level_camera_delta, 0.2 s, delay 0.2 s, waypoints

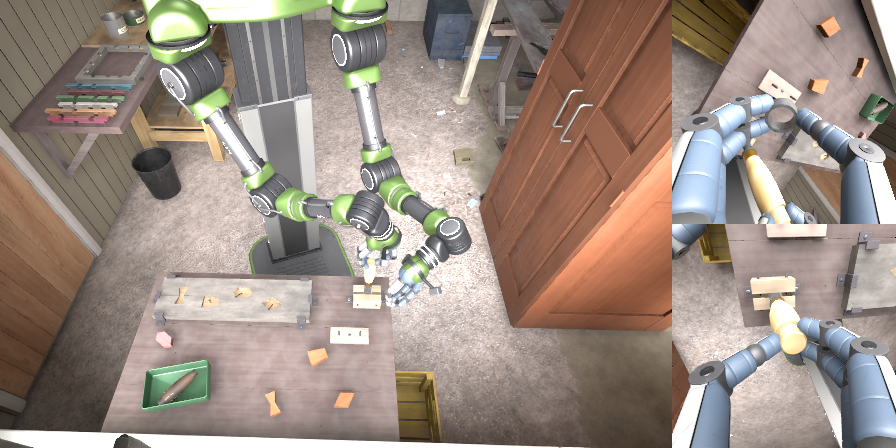R 106 916 591, -14 99 2, -99 -14 -4, 12, tips 0 -9 141, 12 21 147, -12 19 147. L 157 940 483, -39 88 -28, -75 -47 -46, 19, tips 0 18 145, 12 -18 146, -12 -19 146. Base. Camera 1150, 0 78 62, 100 0 0

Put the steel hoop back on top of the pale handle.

R500480500500500500508t500496500i500505500m500505500 L499500500501500499486t500472486i500526488m500526487 B500500500
